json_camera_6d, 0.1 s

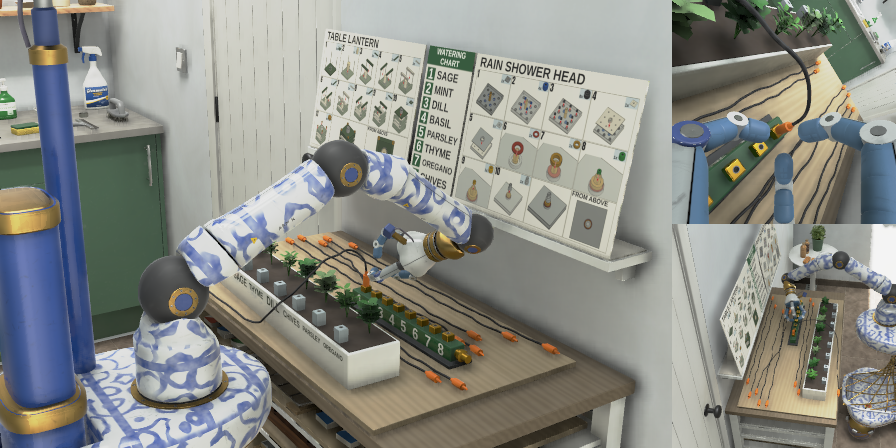R 86 88 1815, -69 28 67, 50 -48 72, 30, tips 0 -23 133, 20 11 133, -20 11 132. Base. Camera 1623, 0 -95 -31
{"arm": {"position": [0.086, 0.088, 1.815], "rotation": [-0.521, -0.832, -0.190, 0.505, -0.480, 0.717], "gripper": 0.030, "thumb": [0.000, -0.023, 0.133], "index": [0.020, 0.011, 0.133], "middle": [-0.020, 0.011, 0.132]}, "base": [0.000, 0.000, 0.000]}

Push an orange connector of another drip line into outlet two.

{"arm": {"position": [0.094, 0.082, 1.788], "rotation": [-0.626, -0.777, -0.068, 0.523, -0.483, 0.703], "gripper": 0.030, "thumb": [0.000, -0.023, 0.132], "index": [0.020, 0.011, 0.132], "middle": [-0.020, 0.012, 0.132]}, "base": [0.000, 0.000, 0.000]}
